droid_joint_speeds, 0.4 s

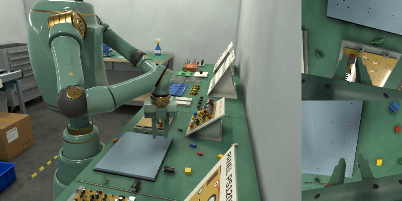R joints 17 53 -21 115 98 -124 -13, 370 -347 906, 0 0 -100, 100 0 0, 30. L joints 59 -8 -84 67 86 -104 -2, 397 -101 847, 0 1 -100, -94 33 0, 20. Torso joints 388. Base. Camera 297 -1138 1306, 5 95 -32, 100 -5 0

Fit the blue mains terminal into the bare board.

[0.27, -0.22, -0.21, -0.25, -0.09, -0.06, 0.42, 0.66, 0.01, 0.01, 0.00, 0.03, 0.02, -0.02, 0.02, 0.73, 0.000, 0.000, 0.000, 0.000]
